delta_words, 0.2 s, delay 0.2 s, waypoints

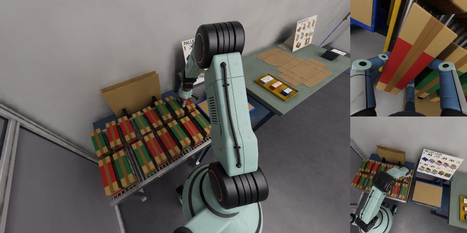R 62 665 594, -5 99 12, -89 0 -45, 55, tips 0 -48 147, 23 19 144, -22 20 144. Base. Head -31 55. Camera 748, 0 82 57, 100 0 0

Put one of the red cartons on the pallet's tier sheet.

R right 10 up 70 cw 1 close 15t500539487i493472491m506472491 B500500500 E500498
